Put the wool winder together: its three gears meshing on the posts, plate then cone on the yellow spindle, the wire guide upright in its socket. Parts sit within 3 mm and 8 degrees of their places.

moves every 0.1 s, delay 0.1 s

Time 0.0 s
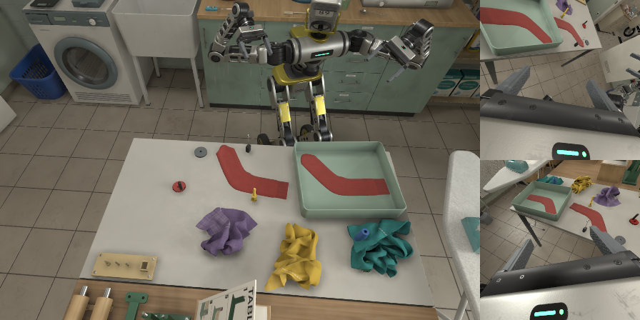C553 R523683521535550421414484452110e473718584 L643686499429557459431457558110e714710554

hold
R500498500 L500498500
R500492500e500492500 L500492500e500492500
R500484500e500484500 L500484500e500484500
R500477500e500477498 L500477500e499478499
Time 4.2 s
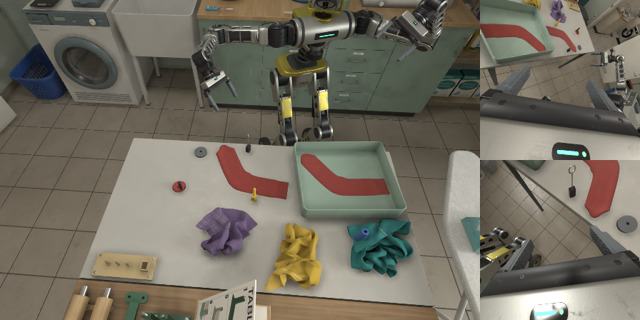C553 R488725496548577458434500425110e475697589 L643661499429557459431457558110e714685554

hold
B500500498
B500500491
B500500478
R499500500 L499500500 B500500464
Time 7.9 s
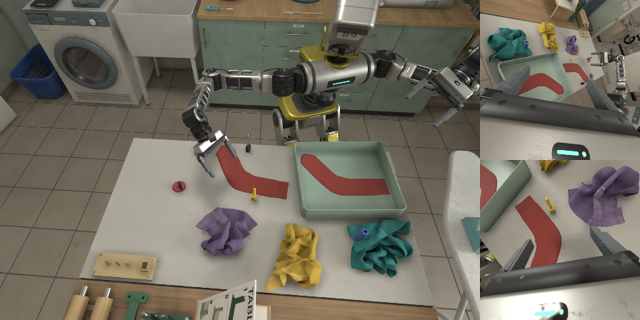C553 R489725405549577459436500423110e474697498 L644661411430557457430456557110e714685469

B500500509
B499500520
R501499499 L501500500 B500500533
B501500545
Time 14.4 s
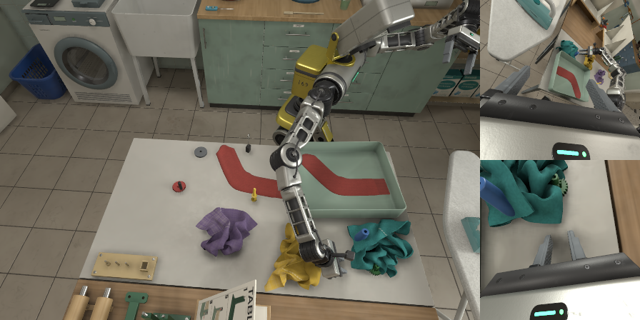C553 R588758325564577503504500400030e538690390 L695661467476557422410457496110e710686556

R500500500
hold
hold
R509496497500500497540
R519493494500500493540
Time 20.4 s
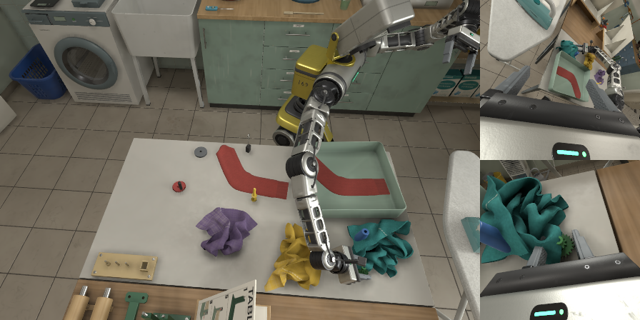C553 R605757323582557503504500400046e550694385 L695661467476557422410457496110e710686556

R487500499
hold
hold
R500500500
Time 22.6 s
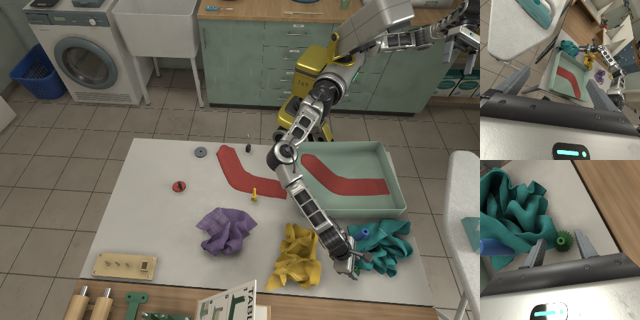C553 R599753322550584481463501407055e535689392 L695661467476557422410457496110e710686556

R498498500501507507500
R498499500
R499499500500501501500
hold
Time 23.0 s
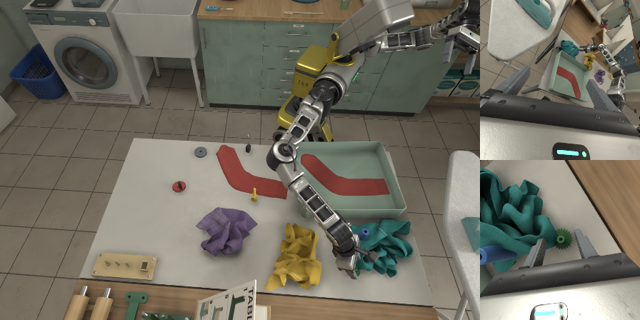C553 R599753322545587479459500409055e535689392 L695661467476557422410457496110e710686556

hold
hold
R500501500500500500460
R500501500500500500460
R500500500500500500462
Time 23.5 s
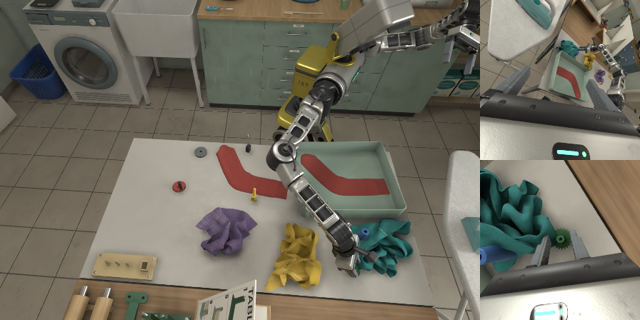C553 R599753322545587479459500409015e535689392 L695661467476557422410457496110e710686556

hold
hold
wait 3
R500494500
R499484501
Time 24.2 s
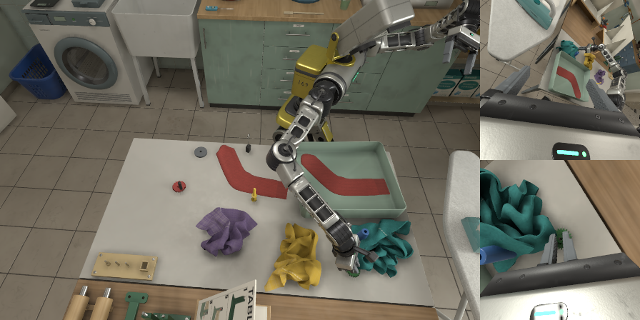C553 R599753322545587479459500409012e535689392 L695661467476557422410457496110e710686556

R493478504500503500500
R485478508500509500500
R476480512500513500500e475504521
R471481516500515500500e472504524
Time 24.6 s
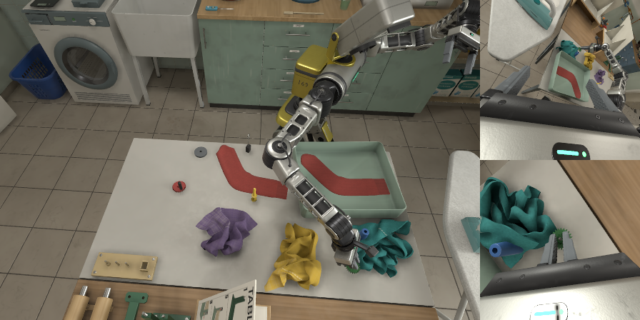C553 R594744324543587475451499413012e527690398 L695661467476557422410457496110e710686556

R469481517501517500500e473504527
R468481517501517500500
R468480517500517500500
R467481518500517500500
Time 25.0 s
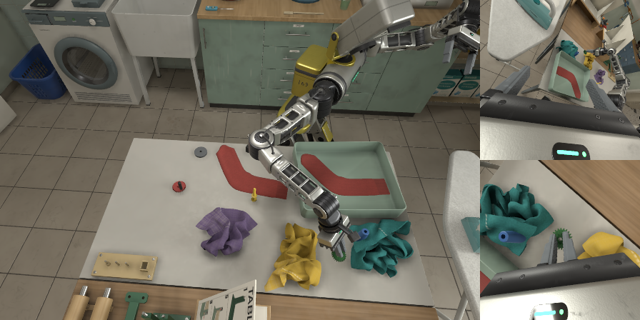C553 R580735332536587465431500428012e516690410 L695661467475557422410457496110e710685556

R467481518501516500500
R468481517501516500500e485501525
R468480517500517500500e486502526
R468480517500517500500e487500526
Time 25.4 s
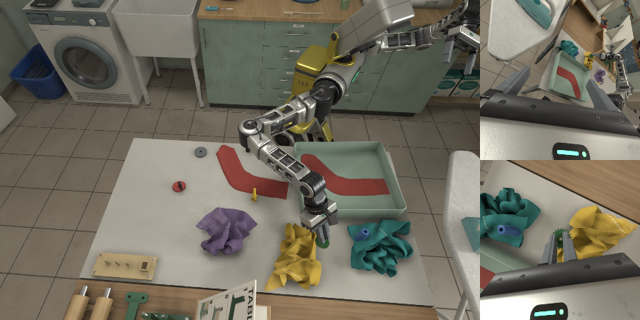C553 R566727339526587457415500448012e509690422 L695661467476557422410457496110e710686556

R471483515500514500500e491498521
R478488512501511500500
R486493507501507500500
R494497503500503500500
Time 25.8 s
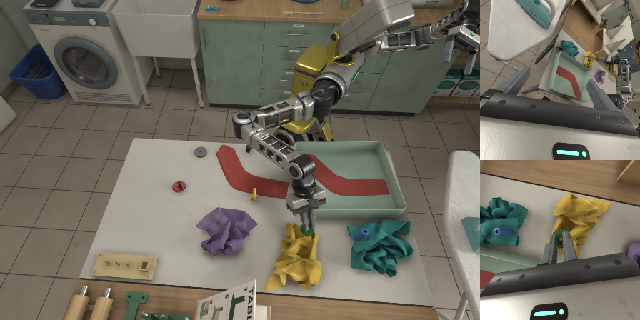C553 R554720346517587453406500466012e506690430 L695661467476557422410457496110e710685556

hold
hold
hold
B495500506
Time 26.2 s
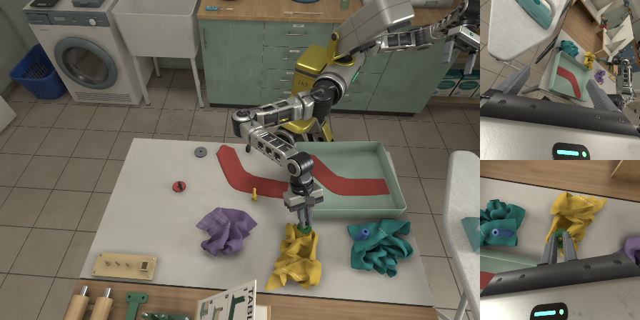C553 R554720346517587453406500467012e506690430 L695661467476557422410457496110e710685556

B485500517
B474499530
R500499501 B465499541
L499499501 B457498551
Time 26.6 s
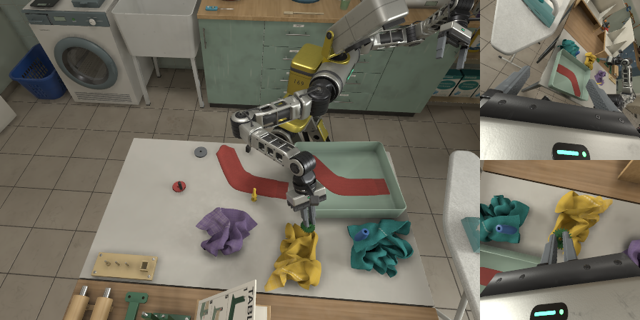C553 R559720348520587454409500459012e504690428 L690661480482557420411457489110e697685570

R501500500 L500500501 B449497560
B443496568
R500500500 L499499501 B438496573
B436496576
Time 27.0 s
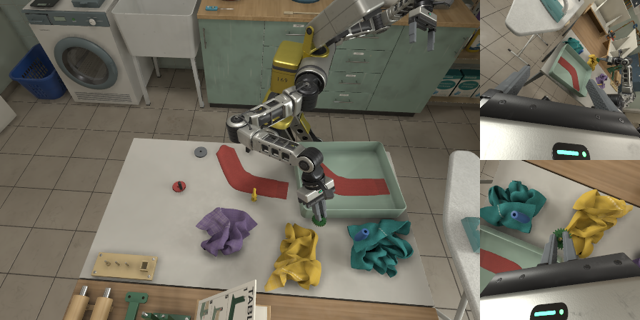C553 R570720355529587459419500442012e500689422 L672661511498557418414457472110e661686600

B435496577
B436495576
B438495573
B443496568
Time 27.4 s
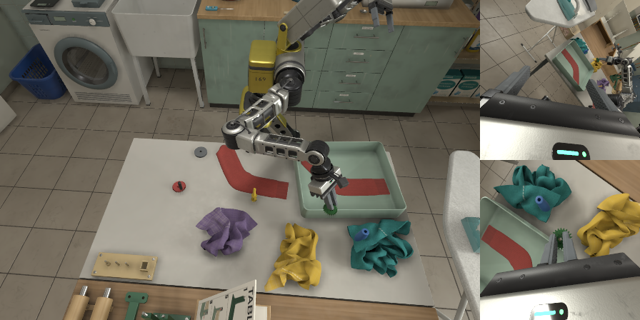C553 R581720365538587467434500425012e497689414 L644661541517557420423457453110e613685625

B449497561
B456498553
L501501499 B464499543
R500500500 B473499532
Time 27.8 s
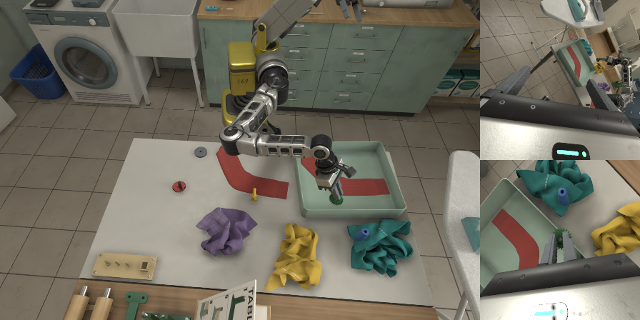C553 R587720374543587474447500415012e496689409 L620661557530557424432457441110e576685636

R500500500 L501501499 B483499520
R500500499 B492500508
R499500499 L502501499 B494501495
B486501482
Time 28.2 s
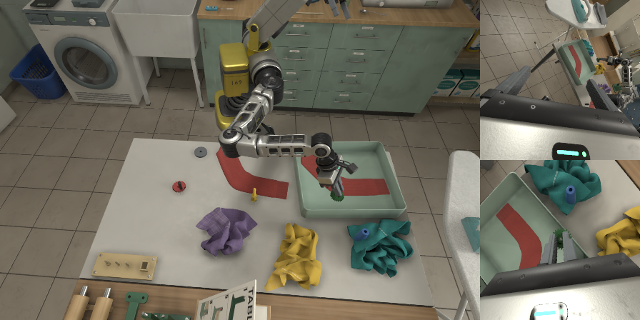C553 R586720376543587475450500413012e494689408 L614661560532557425434457439110e568686637

L499499499 B474501468
R497500498 L497498498 B463501456
B455502446
B448503438
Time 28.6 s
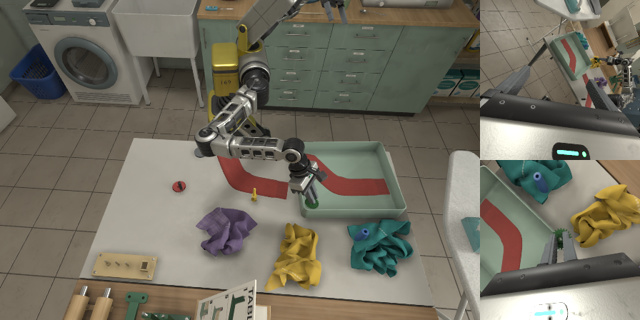C553 R552720366540587470440500420012e465689410 L603661545522557421427457448110e567685628

R498500500 L499500500 B442503432
B439504427
B437504424
B438505424
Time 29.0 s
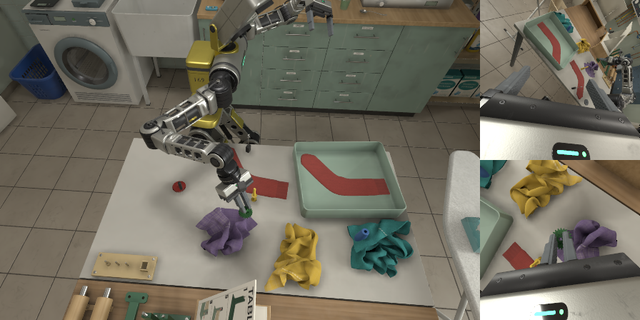C553 R490720361533587462424500435012e415690423 L579661524505557418417457465110e562685613

B440504427
B444504432
L501500500 B449503439
R501499500500501501500 B457502447
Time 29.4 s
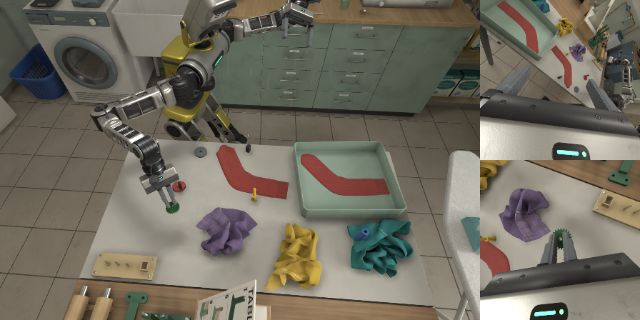C553 R426720370523587456411500454012e371690444 L550661509486557419411457484110e554685600

B466501458
R502500500 B476501470
R502500500 L502501501 B486501483
R503500500500499500500
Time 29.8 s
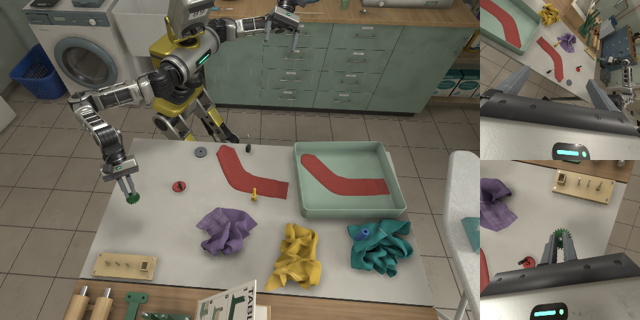C553 R405720376519587454408500462012e353689457 L539661505480557420410457491110e550685594

hold
L501500500
hold
R499500500
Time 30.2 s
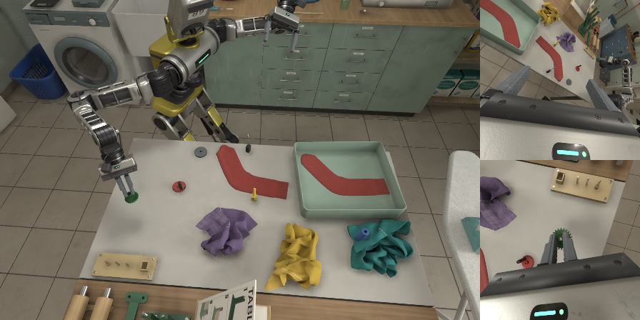C553 R406720376519587454408500461012e353689457 L540661505480557420410457491110e550685595

hold
hold
R498503489500503500500
R496506477500507500500
R494509464500510500500
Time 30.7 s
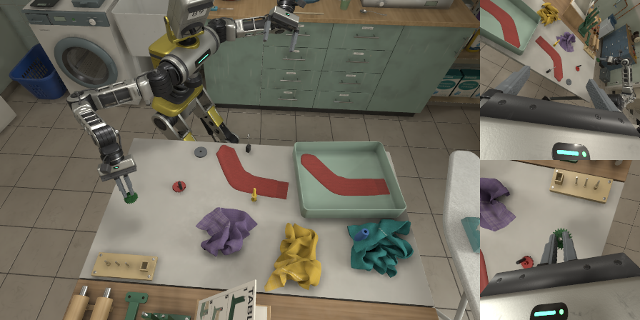C553 R405721371517587453406500465012e354689454 L540661505480557420410457491110e550685595

R492511456500512500500
R492512452499513500500e518498469
R491512452499514501500e522500467
R491511451499514501500e525500468
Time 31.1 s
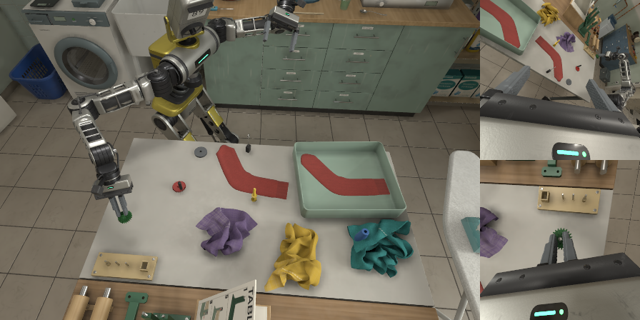C553 R402726354510587451402500481012e362687441 L540661505480557420410457491110e550685595

R491511451499514500500e528500467
R491511452499514500500
R492512455499514501500
R494513468499510501500
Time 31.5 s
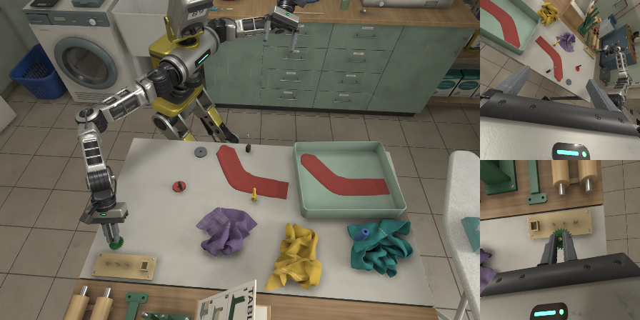C553 R398731333499587451400500502012e376687426 L540661505480557420410457491110e550685595

R497514482499505500500
R498513493499502500500
R500510498
R500506500
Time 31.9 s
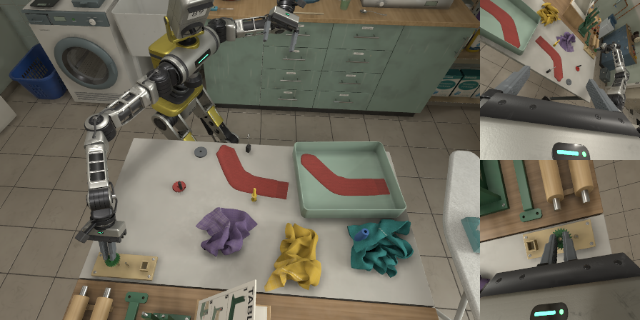C553 R397737326495586450400500509012e381687423 L540661505480557420410457491110e550685595

hold
hold
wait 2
R501504501
R501508502
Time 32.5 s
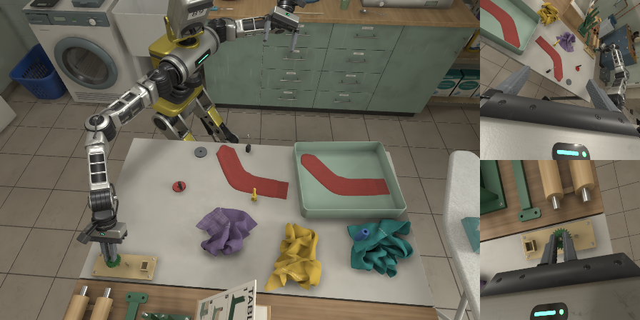C553 R397738326495586450400500509012e380687423 L540661505480557420410457491110e550685595

R500510501
R500508500
R501505500
hold
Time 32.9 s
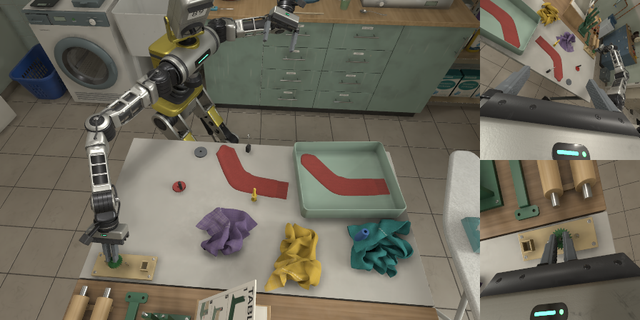C553 R397741326495586450400500509012e380687423 L540661505480557420410457491110e550685595

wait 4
R501499500
hold
hold
hold
R501509500
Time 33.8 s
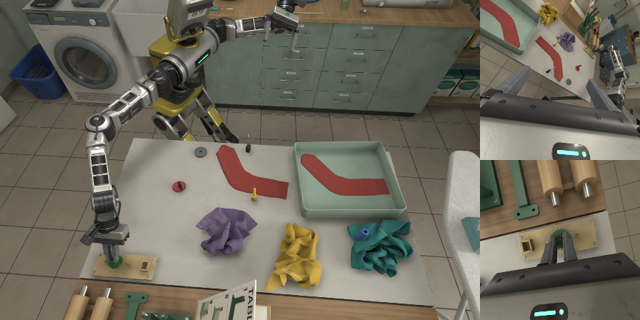C553 R397742327495586450400499509012e380687423 L540661505480557420410457491110e550685595

R501518500
R501519499
R501513500
R501506500
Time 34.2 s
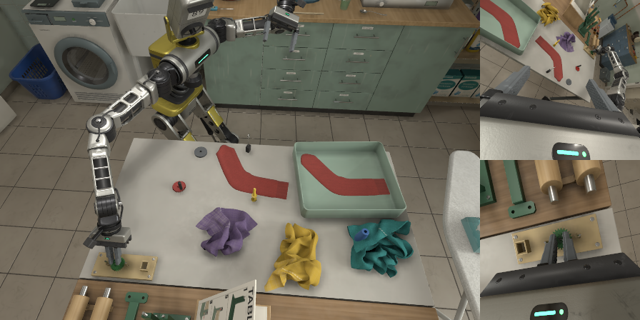C553 R397748326495586450400499509012e382688422 L540661505480557420410457491110e550685595

hold
hold
R501500500500500500516
hold
hold
